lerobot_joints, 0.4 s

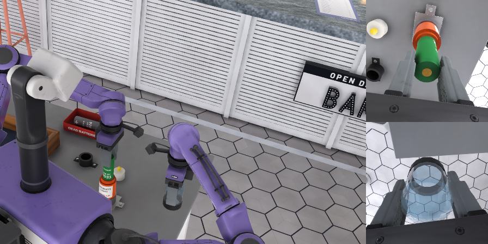R joints 81 51 120 123 -22 -148 -160, 395 -173 1040, 0 0 -100, 93 38 0, 56. L joints 128 35 66 116 90 92 -31, 406 88 1010, 0 0 -100, -96 -27 0, 33. Torso joints 719. Base. Camera -431 -626 1955, 72 40 -57, 56 -82 13
{"right_j1.pos": 80.7, "right_j2.pos": 51.3, "right_j3.pos": 120.4, "right_j4.pos": 123.2, "right_j5.pos": -22.2, "right_j6.pos": -147.6, "right_j7.pos": -160.4, "right_grip.pos": 59, "left_j1.pos": 127.7, "left_j2.pos": 35.3, "left_j3.pos": 66.1, "left_j4.pos": 116.3, "left_j5.pos": 89.8, "left_j6.pos": 92.4, "left_j7.pos": -30.7, "left_grip.pos": 35, "t1.pos": 718.7, "forward.pos": 0.0, "left.pos": 0.0, "turn_left.pos": 0.0}

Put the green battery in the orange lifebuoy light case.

{"right_j1.pos": 80.8, "right_j2.pos": 51.3, "right_j3.pos": 120.4, "right_j4.pos": 123.2, "right_j5.pos": -22.2, "right_j6.pos": -147.5, "right_j7.pos": -160.4, "right_grip.pos": 49, "left_j1.pos": 121.6, "left_j2.pos": 34.6, "left_j3.pos": 62.6, "left_j4.pos": 118.5, "left_j5.pos": 85.2, "left_j6.pos": 84.8, "left_j7.pos": -24.8, "left_grip.pos": 25, "t1.pos": 718.8, "forward.pos": 0.0, "left.pos": 0.0, "turn_left.pos": 0.0}
